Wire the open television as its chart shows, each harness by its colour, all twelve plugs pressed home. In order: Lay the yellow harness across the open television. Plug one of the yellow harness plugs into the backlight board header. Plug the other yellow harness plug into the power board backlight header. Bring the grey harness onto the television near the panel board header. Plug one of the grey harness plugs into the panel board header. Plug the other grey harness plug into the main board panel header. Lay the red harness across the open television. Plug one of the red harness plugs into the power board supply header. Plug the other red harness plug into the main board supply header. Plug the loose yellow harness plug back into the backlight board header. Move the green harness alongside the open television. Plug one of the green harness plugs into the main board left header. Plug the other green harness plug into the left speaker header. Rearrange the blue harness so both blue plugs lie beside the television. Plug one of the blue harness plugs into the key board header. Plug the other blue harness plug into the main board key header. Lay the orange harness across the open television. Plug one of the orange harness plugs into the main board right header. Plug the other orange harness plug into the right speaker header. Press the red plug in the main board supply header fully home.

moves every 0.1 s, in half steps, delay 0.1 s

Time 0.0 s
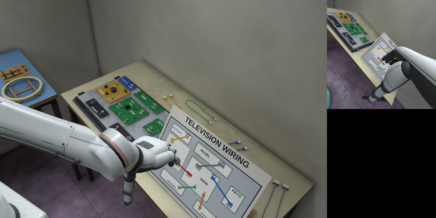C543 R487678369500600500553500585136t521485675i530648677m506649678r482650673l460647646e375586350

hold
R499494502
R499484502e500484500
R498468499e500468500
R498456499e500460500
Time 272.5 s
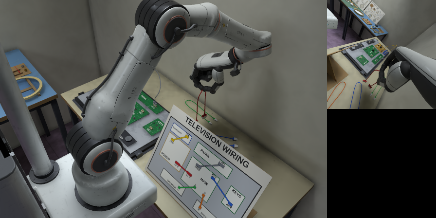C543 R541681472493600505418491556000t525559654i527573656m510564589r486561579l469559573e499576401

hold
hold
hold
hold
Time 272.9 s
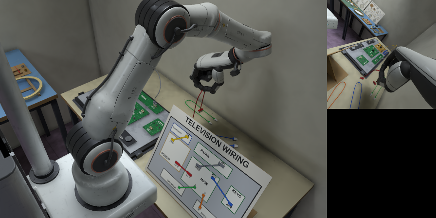C543 R541681472493600505418491556000t525559654i527573656m510564589r486561579l469559573e499576401

hold
hold
hold
hold
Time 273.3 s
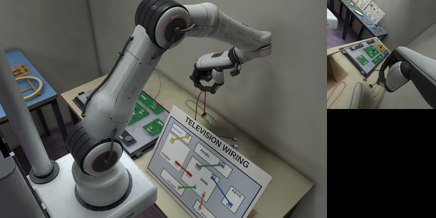C543 R541681472493600505418491556000t525559654i527573656m510564589r486561579l469559573e499576401

hold
hold
hold
hold
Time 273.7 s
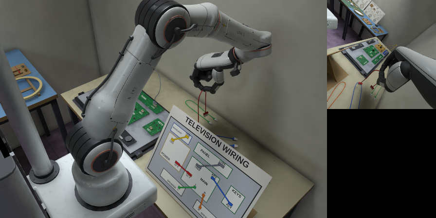C543 R541681472493600505418491556000t525559654i527573656m510564589r486561579l469559573e499576401

hold
hold
hold
hold
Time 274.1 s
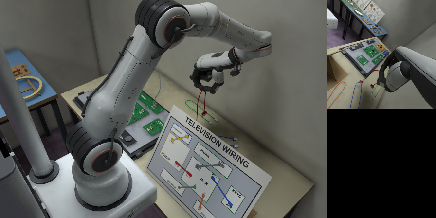C543 R541681472493600505418491556000t525559654i527573656m510564589r486561579l469559573e499576401

hold
hold
hold
hold
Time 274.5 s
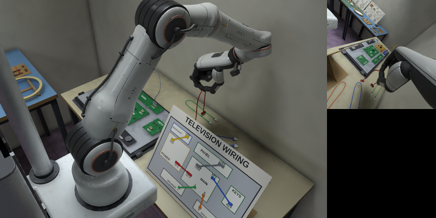C543 R541681472493600505418491556000t525559654i527573656m510564589r486561579l469559573e499576401

hold
R493500507502502498500
R488500519506506497500
R482500534510508497500
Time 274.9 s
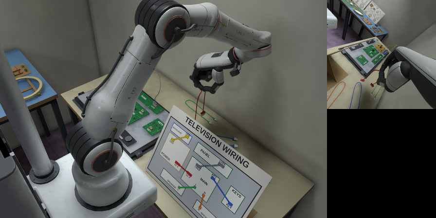C543 R540681472493600505418491556000t525559654i527573656m510564589r486561579l469559573e498576401

R479498546515510496500
R471498561519514494500
R463494574525518493500
R460494588529522491500
